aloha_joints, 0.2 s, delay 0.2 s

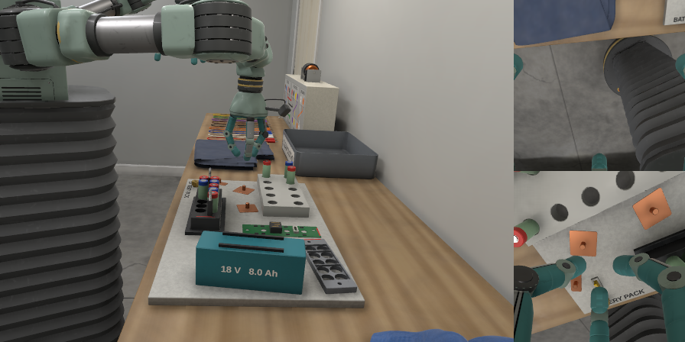R joints 98 46 -102 105 -116 100 17, 487 -238 127, -1 0 -100, -98 -19 1, 30, tips 0 -23 147, 20 12 147, -19 11 147. L joints 115 28 -87 102 -108 124 -57, 441 103 330, 0 0 -100, 0 -100 0, 142, tips 0 82 147, 71 -41 147, -71 -41 147. Torso joints 392. Base. Camera 60 -1074 379, 46 83 -30, 88 -47 6
[2.005, 0.490, -1.513, 1.777, -1.893, 2.162, -0.989, 1.00, 0.000, 0.082, 0.147, 0.071, -0.041, 0.147, -0.071, -0.041, 0.147, 1.710, 0.797, -1.775, 1.834, -2.033, 1.741, 0.298, 0.21, 0.000, -0.023, 0.147, 0.020, 0.012, 0.147, -0.019, 0.011, 0.147, 0.392, 0.000, 0.000, 0.000]

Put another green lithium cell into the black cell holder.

[2.005, 0.490, -1.512, 1.778, -1.893, 2.162, -0.987, 1.00, 0.000, 0.082, 0.147, 0.071, -0.041, 0.147, -0.071, -0.041, 0.147, 1.664, 0.574, -1.773, 1.459, -1.999, 1.714, 0.159, 0.21, 0.000, -0.023, 0.147, 0.020, 0.012, 0.147, -0.020, 0.012, 0.147, 0.392, 0.000, 0.000, 0.000]
